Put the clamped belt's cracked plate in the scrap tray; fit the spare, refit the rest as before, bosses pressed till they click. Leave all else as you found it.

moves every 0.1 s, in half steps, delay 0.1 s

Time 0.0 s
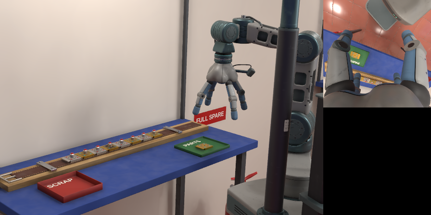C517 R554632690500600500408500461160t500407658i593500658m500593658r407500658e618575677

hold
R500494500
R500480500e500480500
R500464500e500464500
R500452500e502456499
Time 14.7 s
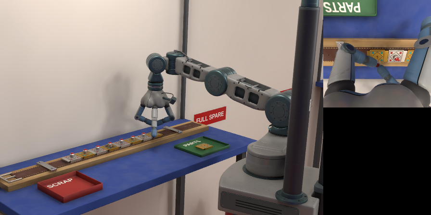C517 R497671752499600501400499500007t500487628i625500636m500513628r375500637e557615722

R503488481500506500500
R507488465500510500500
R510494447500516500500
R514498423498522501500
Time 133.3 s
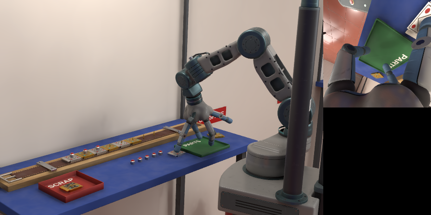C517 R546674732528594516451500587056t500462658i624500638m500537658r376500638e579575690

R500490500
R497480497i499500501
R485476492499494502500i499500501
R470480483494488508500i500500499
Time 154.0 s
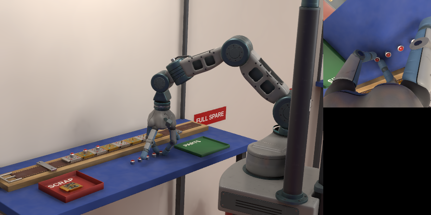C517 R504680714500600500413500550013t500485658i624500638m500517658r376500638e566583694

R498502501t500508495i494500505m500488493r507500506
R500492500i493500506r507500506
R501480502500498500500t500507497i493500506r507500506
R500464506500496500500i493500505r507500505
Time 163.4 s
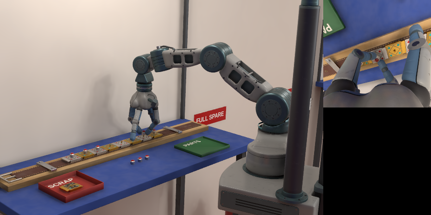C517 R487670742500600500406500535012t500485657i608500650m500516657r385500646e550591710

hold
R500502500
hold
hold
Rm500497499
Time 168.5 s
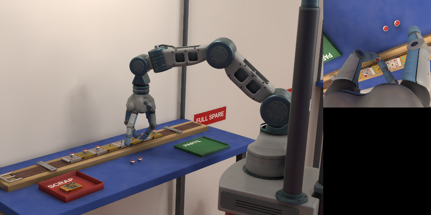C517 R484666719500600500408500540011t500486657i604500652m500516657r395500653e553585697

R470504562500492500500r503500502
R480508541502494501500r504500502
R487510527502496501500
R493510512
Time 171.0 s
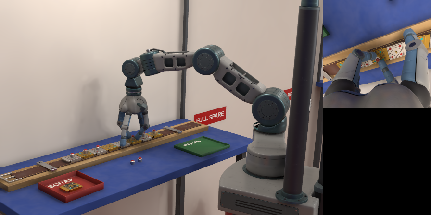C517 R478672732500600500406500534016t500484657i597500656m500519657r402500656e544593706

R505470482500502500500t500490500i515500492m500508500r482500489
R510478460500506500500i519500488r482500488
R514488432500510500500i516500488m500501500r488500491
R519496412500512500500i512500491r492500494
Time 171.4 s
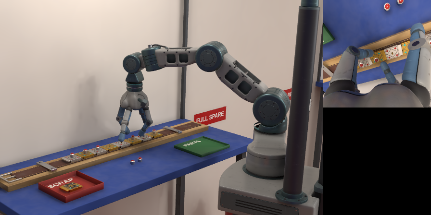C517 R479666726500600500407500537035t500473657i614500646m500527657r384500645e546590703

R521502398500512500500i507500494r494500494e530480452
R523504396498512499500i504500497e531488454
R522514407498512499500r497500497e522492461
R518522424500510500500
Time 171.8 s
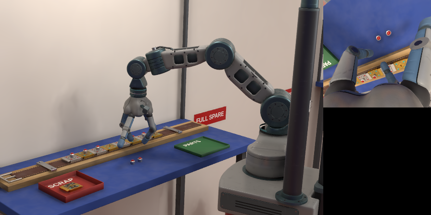C517 R483667705500600500411500545035t500473657i624500639m500527657r377500639e552585694

R509532450500508500500
R503528474
R504524491498502499500
R501516498
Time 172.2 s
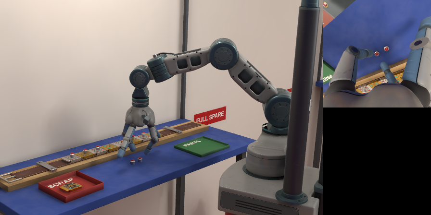C517 R485673696500600501413500550035t500473657i624500638m500527657r376500639e554585688

R500510500
R500508500
hold
hold
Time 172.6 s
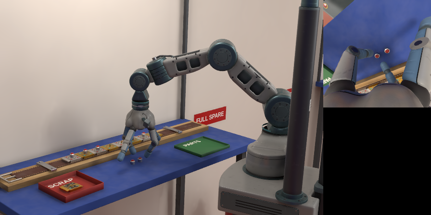C517 R486675696500600500413500550035t500473657i624500638m500527657r376500638e553585689

hold
R500512500t500504500m500495500
R502524499
R502526499t500504500
R502518499t500504500m500495500
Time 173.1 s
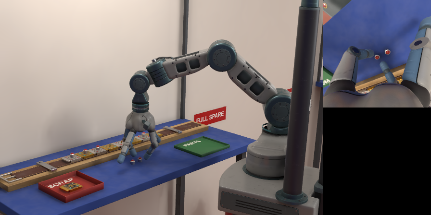C517 R486678696501600500413501550029t500476657i624500638m500524657r376500638e552586689

R502512499t500504500m500495500
R500506500t500504500m500495500
Rt500504500m500495500
Rt500504500m500495500
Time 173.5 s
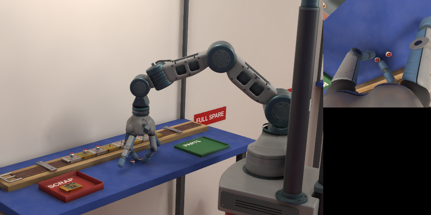C517 R486680695500600500413500550019t500481657i624500638m500519657r376500638e552587689

Rt500504500m500495500
R502500499500500500500t500501500m500499500
R502492499t500502498m500495497
R501480502500498500500t500505497i497500503m500490495r503500503
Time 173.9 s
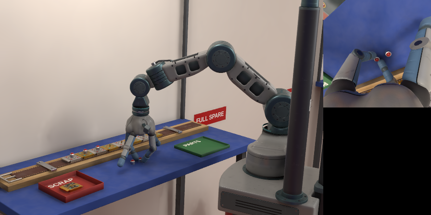C517 R486680695500600500413500550013t500484658i624500638m500516658r376500638e552587689

R496460507500494500500t500507496i493500506m500488493r507500506
R488446516500492500500i493500506m500489494r507500506
R470446540500490500500t500507497i493500505r507500506
R454454567500488500500t500504498i493500505m500494497r507500505
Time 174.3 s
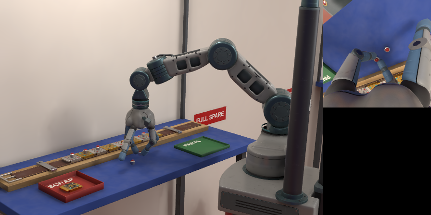C517 R485673697500600500412500547011t500484656i619500643m500514657r382500643e553584689

R444472582499488498500t500505498i493500505m500493497r507500505e450528543
R441488585500488500500t500506498i493500505m500491496r506500504e442540543
R448500573500490500500t500507497i493500505m500490495r507500505
R461506554502492501500i493500504m500489494r507500504
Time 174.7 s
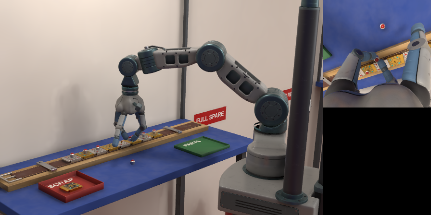C517 R474666713500600499408500539011t500484657i611500649m500515657r389500649e543589697

R474510534502494501500i494500503r504500503
R485510521i496500502r501500500
R493510512t500505497i495500503m500491495r501500500
R497510505t500503499m500495498r497500498
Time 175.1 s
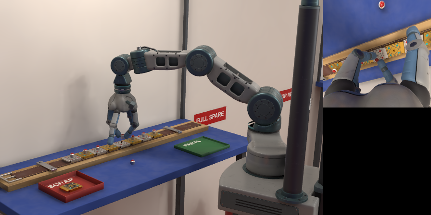C517 R468667721500600500406500535011t500485657i603500653m500514657r395500653e537593702

Rt500502499i500500499m500496498r495500497
R499502498i504500497r497500498
Ri506500496r497500498
Ri506500497r496500497
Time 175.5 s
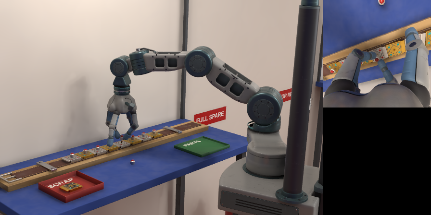C517 R467669722500600500406500535012t500484657i602500654m500515657r391500650e536594702

Rr498500498
R500500500
R499502498
R499508498i501500499r502500502
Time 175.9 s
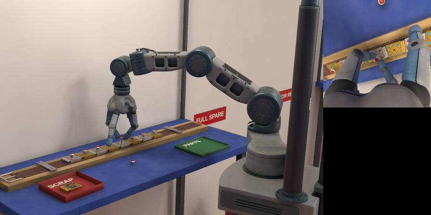C517 R467669722500600500406500535012t500484657i607500651m500515657r389500648e536594702

R499512498
R500512500
R500510500r497500498
R500508500r494500496
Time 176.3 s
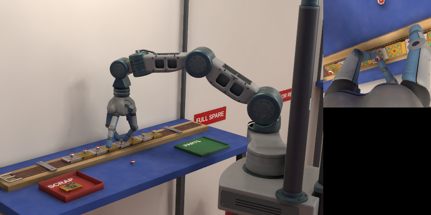C517 R467671722500600500406500535012t500484657i608500650m500515657r390500650e536595702

hold
hold
hold
Rt500501500m500497499
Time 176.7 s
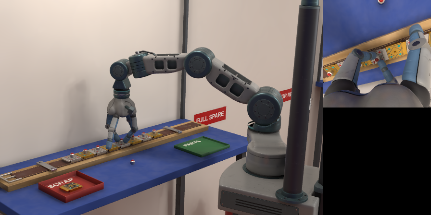C517 R467672722500600500406500535012t500484657i608500650m500515657r385500646e536595702

R500502500t500500499m500499500r501500501
Rt500498500m500502500
R500500500t500496500m500504500
R500486500t500490501i504500497m500511500r498500498
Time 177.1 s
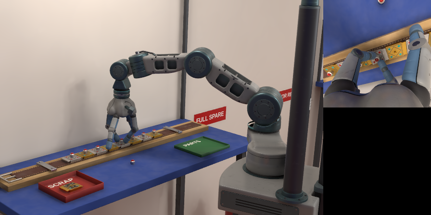C517 R467672722500600500406500535014t500483657i608500650m500516657r386500647e536595702

R501472498i509500494r494500495
R506470484500502500500i510500493r494500495
R513478465500504500500i508500494r494500495
R523488440500508500500i508500494r495500495
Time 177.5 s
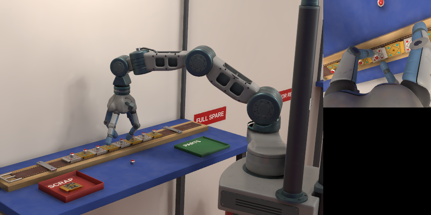C517 R468668721500600500406500535033t500474658i616500645m500526657r382500643e537593701

R531494419500512500500e537482463
R536500405500514500500i504500497e540478456
R537506402499514498500e538476456
R531516417498512499500r499500499e526486466
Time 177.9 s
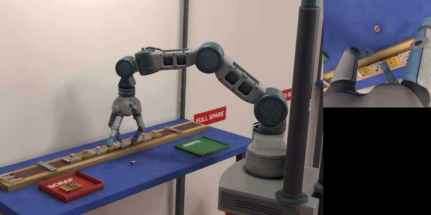C517 R474666705500600501410499543035t500473658i623500639m500527657r377500639e544588693

R524526437498510499500
R516528460498506501500
R507530479500504500500
R502522491
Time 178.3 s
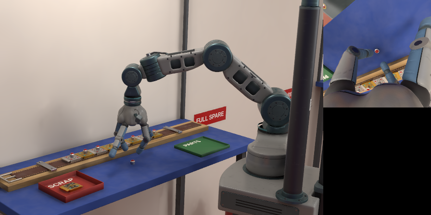C517 R479671691500600500413500549035t500473658i624500638m500527657r376500638e548586687

R501516498
R500510500
R500506500
R500504500
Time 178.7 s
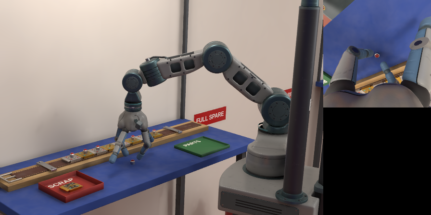C517 R479675689500600500413500550035t500473658i624500638m500527657r376500638e548587686

hold
hold
hold
R500512500t500505500m500495500
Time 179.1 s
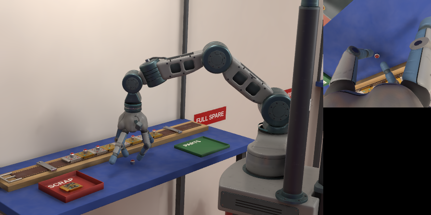C517 R479675689500600500413500550035t500473658i624500638m500527657r376500638e548587686

R502524499
R502526499t500505500m500495500
R500518500t500506500m500495500
R500510500t500505500m500495500
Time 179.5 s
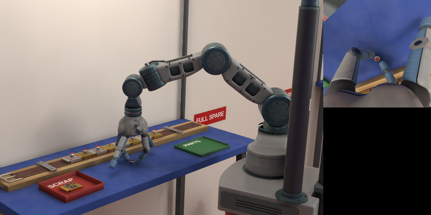C517 R480679689500600500413500550024t500478658i624500638m500522657r376500638e547588686

R500506500t500506500m500495500
Rt500505500m500495500
Rt500505500m500495500
Rt500502499m500498499
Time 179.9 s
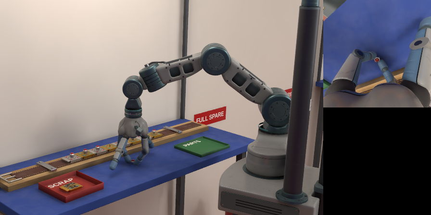C517 R480680689500600500413500550013t500484658i624500638m500517658r376500638e547589686

Rt500504497i499500501m500493496r502500502
Rt500507496i495500504m500489494r507500506
R501500502t500508496i493500506m500488494
R501490502i493500506r507500506
